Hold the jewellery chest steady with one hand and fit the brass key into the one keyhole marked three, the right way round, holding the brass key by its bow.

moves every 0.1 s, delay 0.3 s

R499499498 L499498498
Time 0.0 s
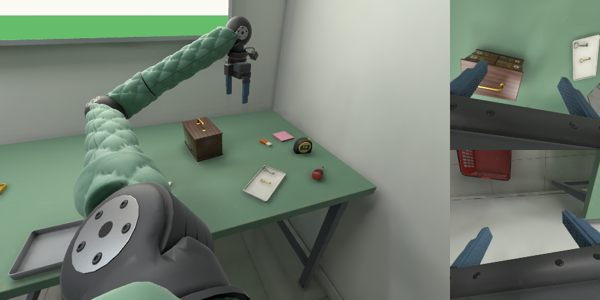C533 R622558309500600500455500589110e661522190 L512562439500600500545500411110e406561398

hold
L500499498
R500498499 L502499498500501500500
L504500497
L505501497500502500500
L506502496500502499500
L507502495500503499500
L508503494501504500500
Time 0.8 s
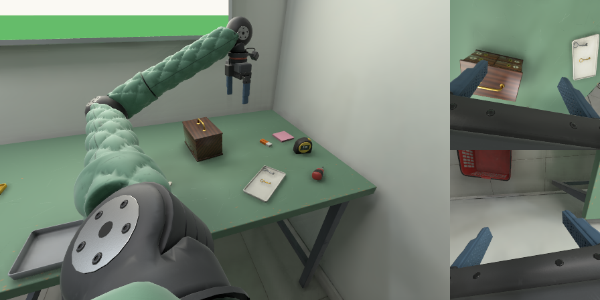C533 R622558309500600500455500589110e661522190 L513563438500600500544500410110e406561398

L510504493501504500500e509501505
L512504493500504499500e510503505
L513504492500505499500
L514504492500506499500
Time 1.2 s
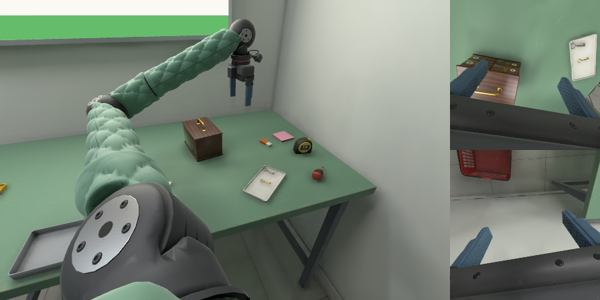C533 R622558309500600500455500589110e661522190 L516565437500600500540500409110e407561399

L514507490500506500500
L515507490500506500500e510499505
L516507489500506499500e512499506
L516506489501507499500e510499505
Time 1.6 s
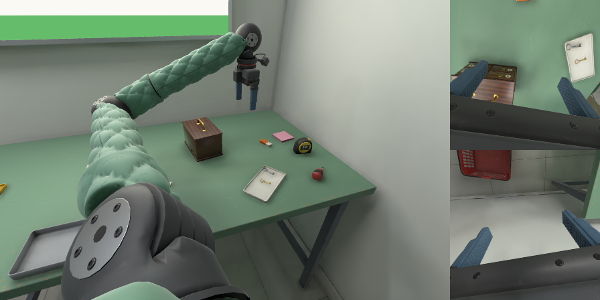C533 R622558309500600500455500589110e661522190 L522567434501600500534500406110e410561400

L516507487501507499500e512495506
L517507486501508499500e511495505
L518507486500508499500e511495505
L517507486500508499500e512495505
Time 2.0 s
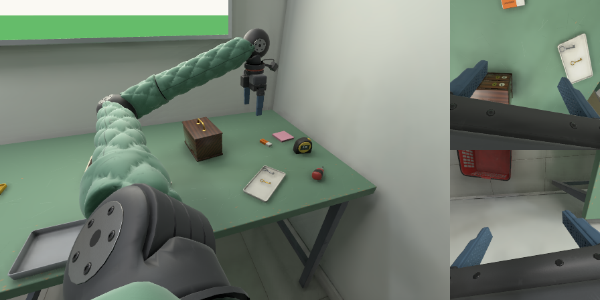C533 R622558309500600500455500589110e661522190 L528571431502600500525500403110e413561402

L517508485500508499500e511494505
L516508485501509500500e511491505
L516507484501509500500e510490506
L515507483501509499500e510491505
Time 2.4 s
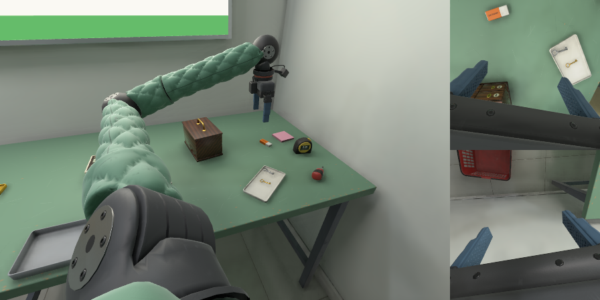C533 R622558309500600500455500589110e661522190 L536575425503600501514500401110e416560404

L514508483501509499500e510491505
L514508483501509500500e510489505
L513508483500509500500
L511508483500509500500
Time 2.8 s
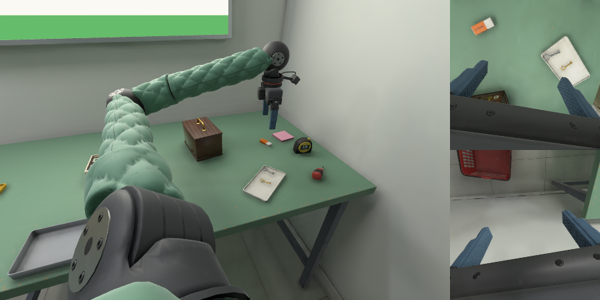C533 R621558309500600500455500589110e661522190 L542579419503600502501502400110e420557406

L509508484501509500500e509491504
L508508483501509500500e508490503
Re499501505 L507508483501509500500e507484502
Re499502505 L506508484501508499500e505483502
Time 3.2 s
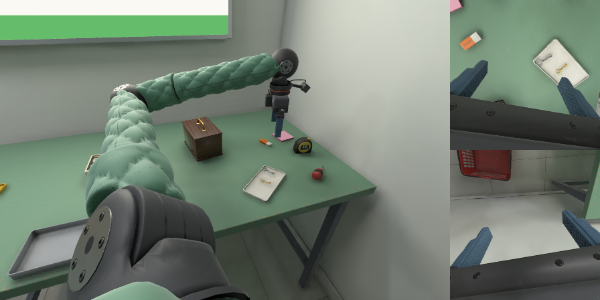C533 R621558309500600500455500589110e661522190 L548583413503600502488502401110e423554407

L505509483501510500500e504479501
L505511480501512500500e506476501
L503513478501513500500e505473500
L500515477501513500500e502471498
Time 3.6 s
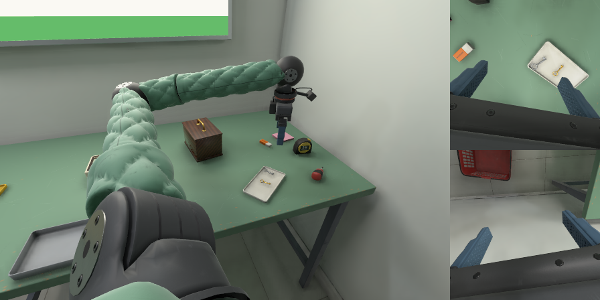C533 R621559309500600500455500589110e661521190 L551587408503600503478503402110e424553408

L498516479501512500500e501475498
L495514482500511501500e498473497
L494509485500509501500e498472497
L493509488500506500500e499480497
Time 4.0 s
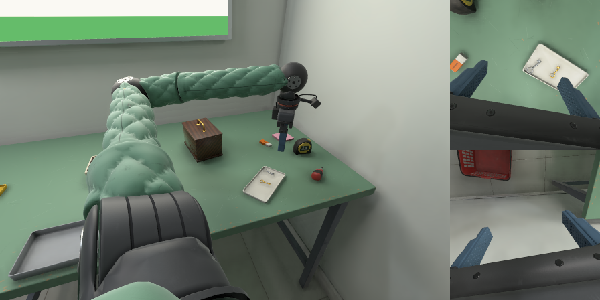C533 R621559309500600500455500589110e661521190 L552591403504600503467504406110e425548408

L492507489500506500500e498478496
L491508490500506500500e497480496
L490508491500505500500e497484496
L490507491499504500500e497490497
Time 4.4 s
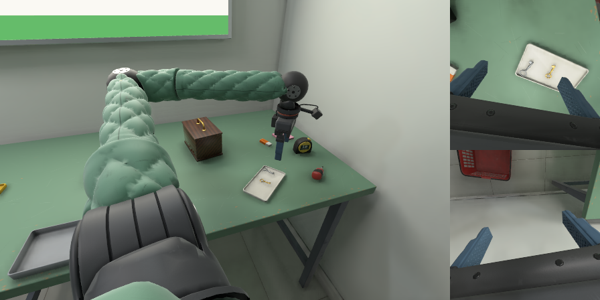C533 R621558309500600500455500589110e661521190 L551596397503600503455504411110e423542407

L489508491499505500500e497495497
L490507492499505500500e496500498
L490506492499504500500e496504499
L490506492499503500500e496505499
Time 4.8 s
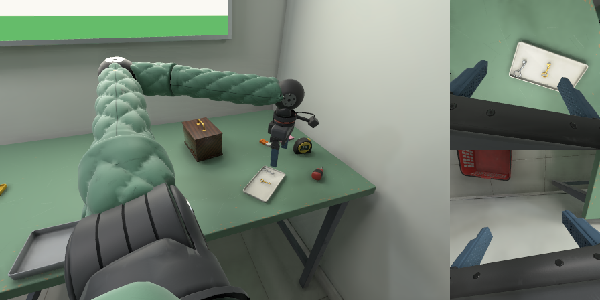C533 R621558309500600500455500589110e661521190 L548600393503600503449504414110e421534404

L489506493500503500500e496505499
L490506493500503500500e496508500
L491505493499503500500e496506500
L491506493499503500500e496507500
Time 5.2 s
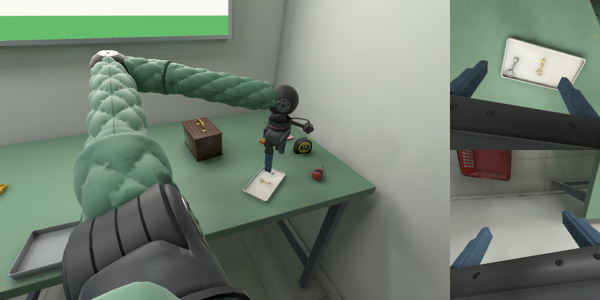C533 R621558309500600500455500589110e661521191 L544603390503600501444503417110e418529402

L491504494499503499500e495505498
L491504494499502499500e496505498
L491504494499502500500e497507500
L493503495e498506501
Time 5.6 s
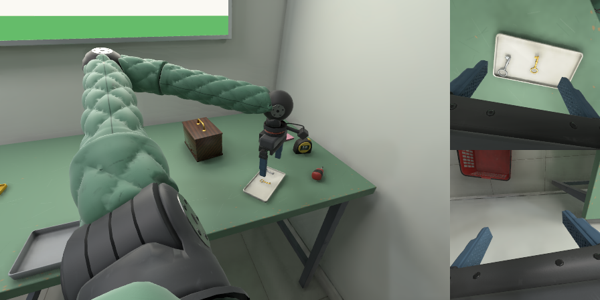C533 R621558309500600500455500589110e661521191 L540606388503600500440502420110e415528400

L494502496499501499500e498506500
L494503496499501500500e498507501
L494501496499501500500e499507501
L495502496500501500500e500507502
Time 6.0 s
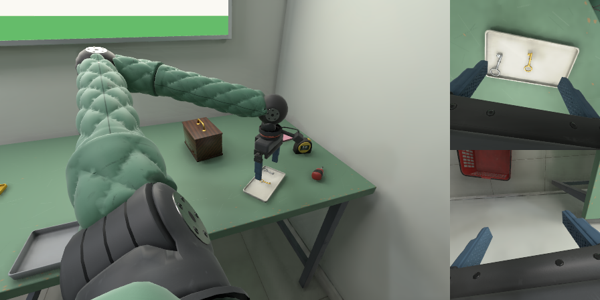C533 R621558309500600500455500589110e661521191 L537609386504600498438501422110e412527398

L496501496500501499500e500506501
L497500497e501507502
L497500497e502507502
hold
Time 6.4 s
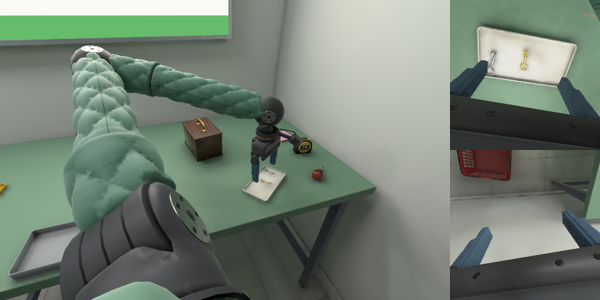C533 R622558309500600500455500589110e661521191 L535610385504600497437500422110e410527397

hold
hold
hold
hold
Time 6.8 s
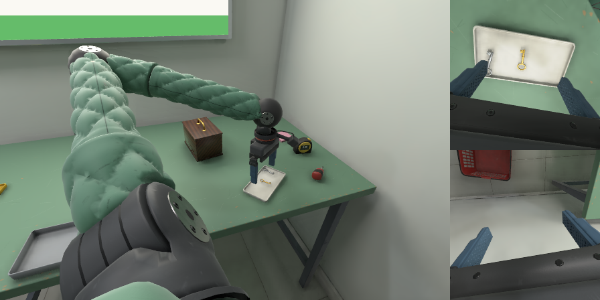C533 R622558309500600500455500589110e661521191 L534611385505600497437501423110e409527396

hold
L499497498
hold
L499497498
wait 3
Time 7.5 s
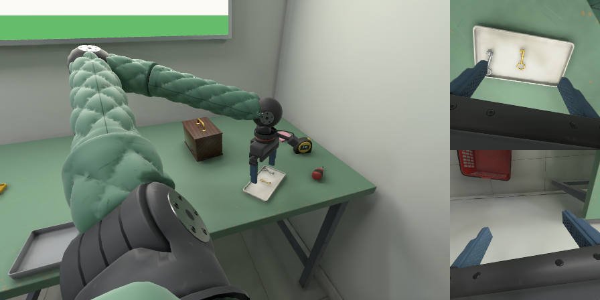C533 R622558309500600500455500589110e661521191 L534610384505600497437501423110e409526396

L502507501499500500460
L504516502499500500460
L504520501500500501460
L502517500
L500513499500500500460
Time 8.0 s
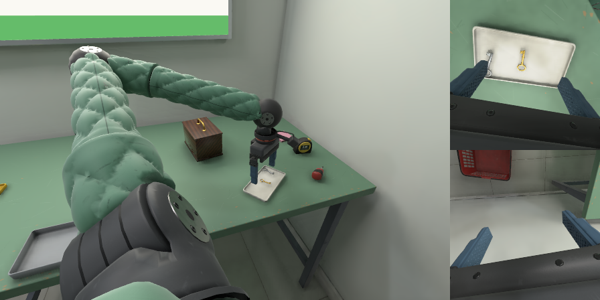C533 R622558309500600500455500589110e661521191 L535612385505600496437500423110e409527397

L500508498500499499460
L500504498500500500474
L500502499500500500500
hold
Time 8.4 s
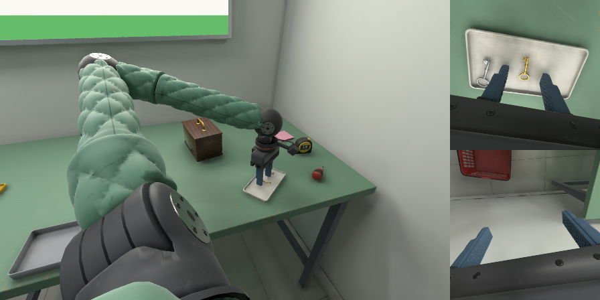C533 R621558309500600500455500589110e661521190 L536619385504600496437499423039e412531399

hold
hold
R499499499500500500496 L499498499501500500496
hold
L499499499500500500496
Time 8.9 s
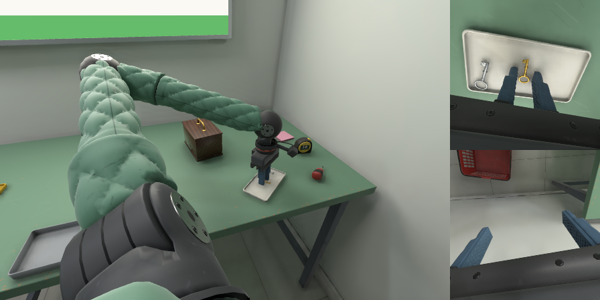C533 R622558309500600500455500589110e661521191 L536621385504600496437499422023e412532399

R500498498500500500496
L500499499500500500496
R500499498501500500496
hold
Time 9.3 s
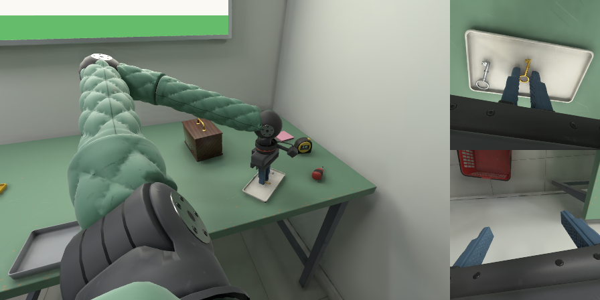C533 R621558309500600500455500589106e661521191 L536621385504600496437500422017e412532399

R499499498500500500496
R499498499
R499498499500500500496
hold
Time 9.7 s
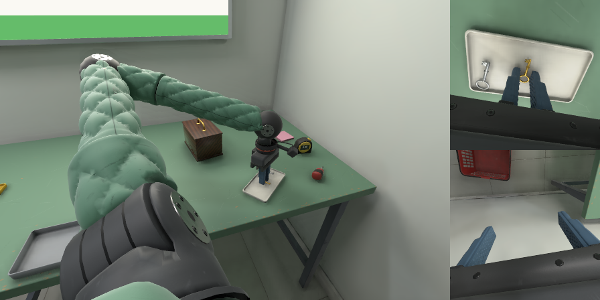C533 R622558309500600500455500589098e661521190 L536621385504600496437500422016e412532400

R500499498500500500496
hold
R499499499500500500496
R499498499
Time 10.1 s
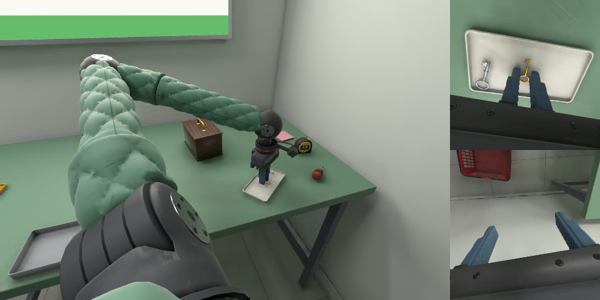C533 R621558309500600500455500589090e661521191 L536621385504600496437500422016e412532400

R499498499500500500496
hold
R500499498501500500496
hold
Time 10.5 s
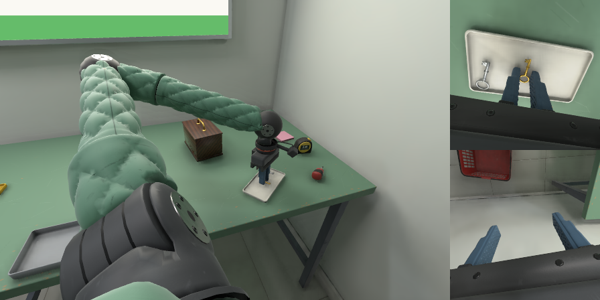C533 R621558309500600500455500589082e661521191 L536621385504600496437500422016e412532400

R500499498500500500496
hold
R499498499500500500496
hold
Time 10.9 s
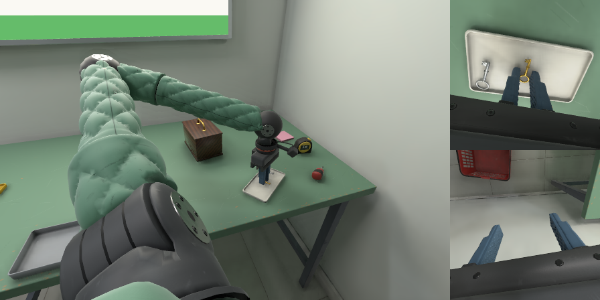C533 R622558309500600500455500589074e661522190 L536621385504600496437500422016e412532400

R499498499500500500496
hold
R500499498500500500496
R500499498
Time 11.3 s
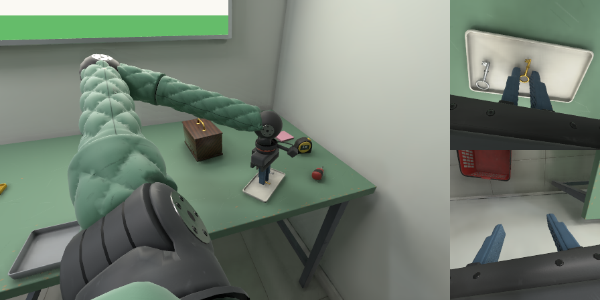C533 R622558309500600500455500589066e661521191 L536621385504600496437500422016e412532400

R499499498500500500496
R499499499
R499499499500500499496
hold
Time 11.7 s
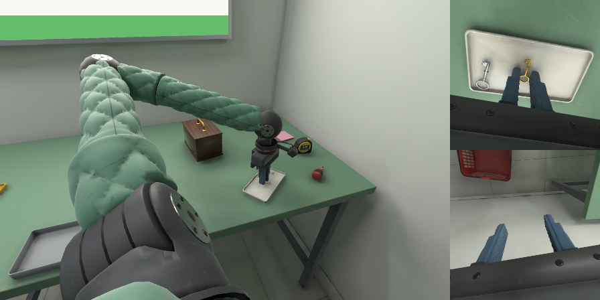C533 R622558309500600500455500589058e661521191 L536621385504600496437500422016e412532400

R500498498501500500496
R500498498
R500498498500500500496
R499499499
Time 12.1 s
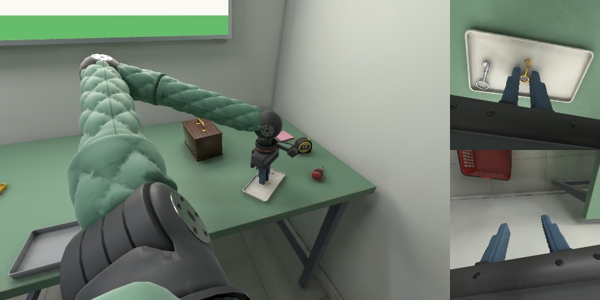C533 R621558309500600499455501589050e661521191 L536621385504600496437500422016e412532400

R499499499500500500496
hold
R500498498500500500496
hold
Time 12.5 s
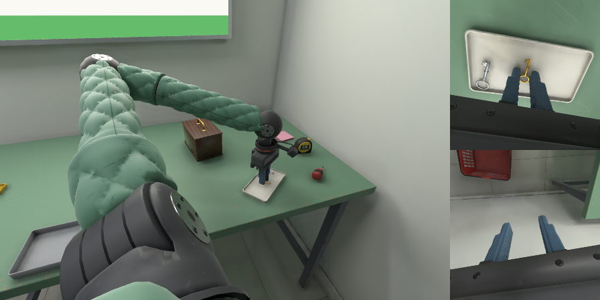C533 R621558309500600500455500589042e661521191 L536621385504600496437500422016e412532400

R499499499500500500496
R499499499
R500499499500500500496
R500498498
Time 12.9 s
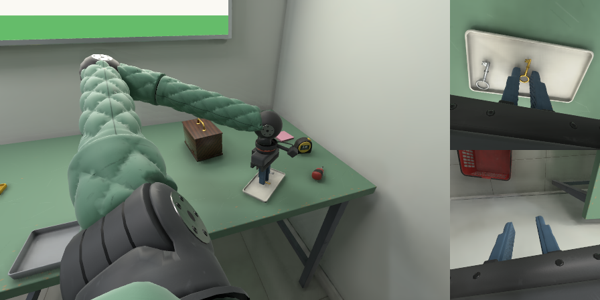C533 R622558309500600500455500589034e661521191 L536621385504600496437500422016e412532400

R499498498501500500496
hold
R500499499500500500496
R500499499
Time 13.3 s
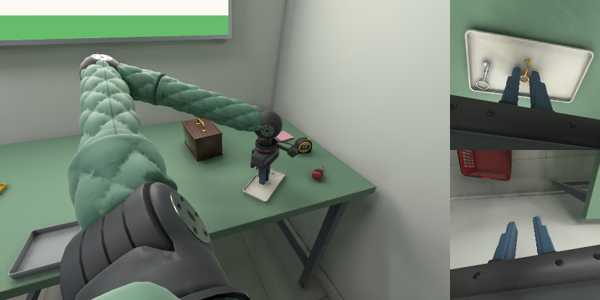C533 R622558309500600499455500589026e661521191 L536621385504600496437500422016e412532400

R499499499500500500497
hold
hold
R497499500500502501500 L499492498
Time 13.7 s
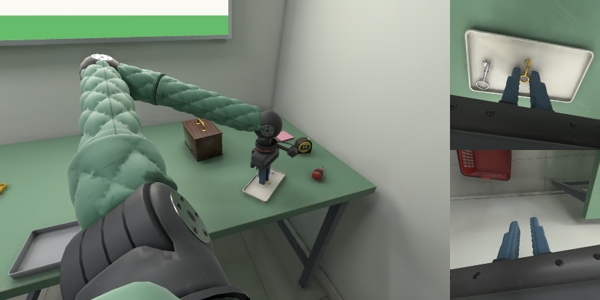C533 R622558309500600500455500589018e661522191 L536621385504600496437500422016e412532400

R493500504499505503500 L499482498
R487501510499509505500 L500471500499497499500
R482502515498514507500 L501465501496491499500
R478502518498516508500 L501467502494486498500
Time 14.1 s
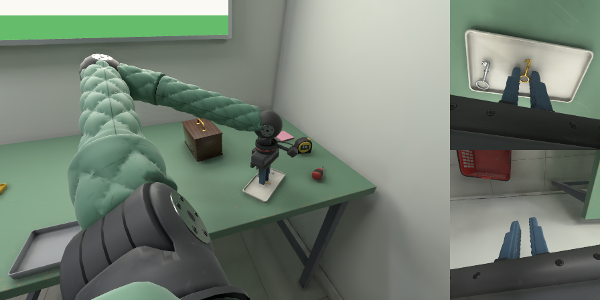C533 R621558310499600500456500590015e661522191 L536620385504600496437500422016e412532399

R477502519498517509500 L502476502492484498500
R476503520498517509500 L503483502492483497500
R477503520497517509500 L503486502492482497500
R477502519498517509500e496506523 L503487502492482497500
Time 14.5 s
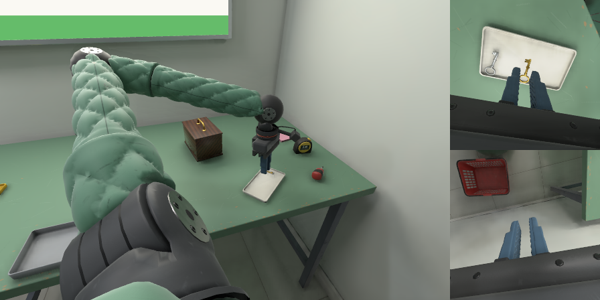C533 R615559316490599498473499596015e660523198 L536608386507599492446497416016e409527397

R477502520498518510500e496506521 L502487502491482498500
R477502520498517510500 L502487503492483498500
R477503520498517509500 L503487503492483497500
R477502520498517509500 L504487503492482497500
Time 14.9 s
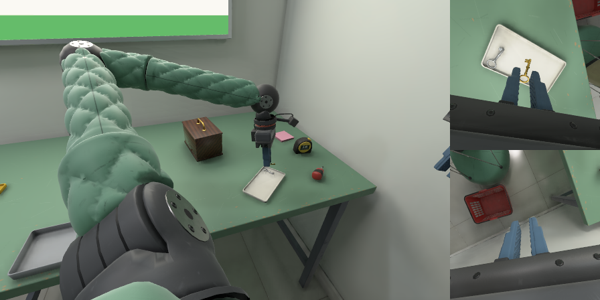C533 R605561324477597498497501600015e659525207 L538602387514598483468488406016e406523393

R478501520498517509500 L503488503492482497500
R477501521498518510500 L503487503492483497500
R477502521498518509500 L503487503492483497500
R478502521498517509500e495508518 L503487503492483497500
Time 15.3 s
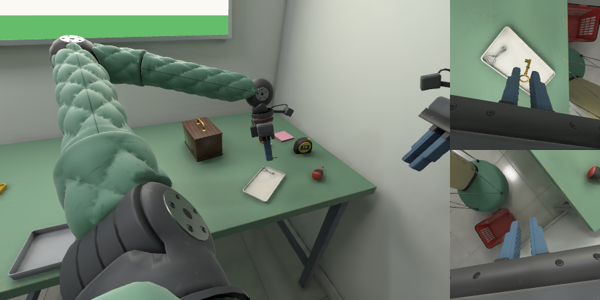C533 R596563333464593502521506598015e657527214 L539598389522594476492477403016e403520391

R478502521498517509500e495507517 L503487504491482497500
R478501521498517510500e495508517 L503487504492482498500
R478501521498517510500 L503487504492483498500
R478502521498517509500 L503487504492483497500
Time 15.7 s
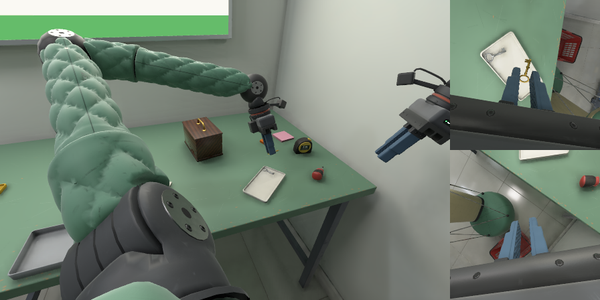C533 R587564343454588509544514589015e656530220 L541593390532590472515466407016e400517387

R478502521498517509500 L503487504492483497500
R479501521498518509500 L503487504492482497500
R479501521498518509500 L503487504492482497500
R479501522498517509500 L503487504492482497500
